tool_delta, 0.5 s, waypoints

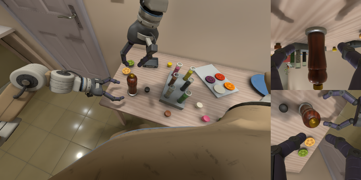R -6 257 276, -26 97 0, -95 -26 -19, 35, tips 0 -26 146, 0 25 147. L -83 407 244, 75 62 24, -30 0 95, 80, tips 0 49 146, 0 -48 147. Base. Head -18 59. Camera 470, 0 86 51, 100 0 0

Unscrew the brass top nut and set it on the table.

R505505508520499566501t500500500i500501500 L500500500500500500501t500500500i500500500 B500500500 E500499
